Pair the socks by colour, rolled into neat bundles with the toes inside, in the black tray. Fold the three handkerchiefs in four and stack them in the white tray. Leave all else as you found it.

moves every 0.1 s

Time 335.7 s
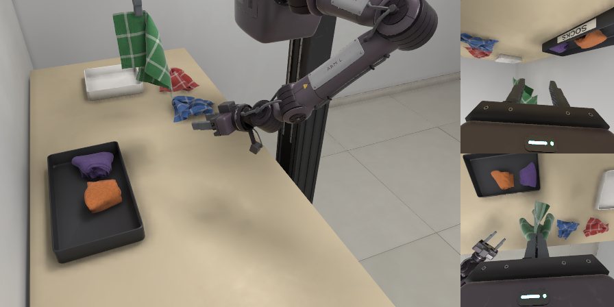C537 R437581525500600500465500593002e457501599 L479641483421537549445492417051e582558439

L487500517511513506500
L489500518511513506500
L489500518511513505500
L488500517510513505500
L488500516510513506500
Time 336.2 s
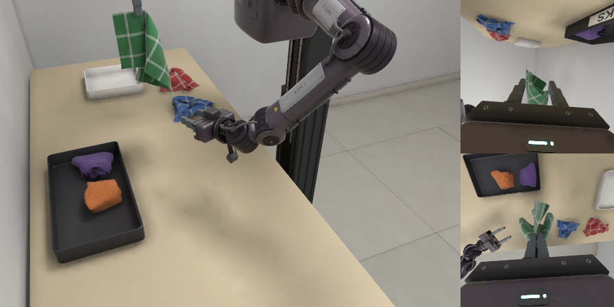C537 R437581524500600500465500593002e457501599 L470642493436514575424502435048e562567432

L489500516511513506500
L489499516511512506500
L489499516511512506500
L489500516511513505500
L489500516510513505497
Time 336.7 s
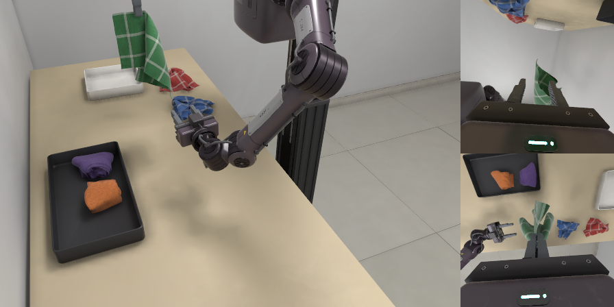C537 R436581524500600500465500593002e457501599 L464642501456490589410505457048e543581434

L489499516510513506500
L490499515511513506500
L490500515511512505500
L491500514510511505500
L495500509506507503500
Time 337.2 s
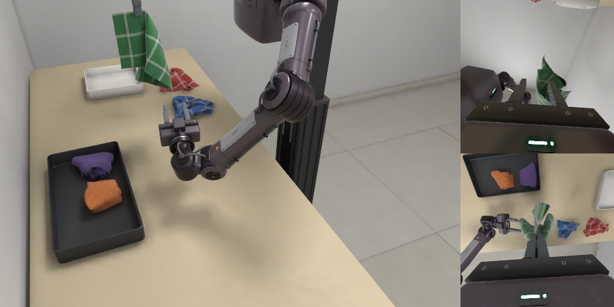C537 R436581524500600500465500594002e457501599 L458642509481468593402501480045e532602446

hold
R502499501
hold
hold
hold
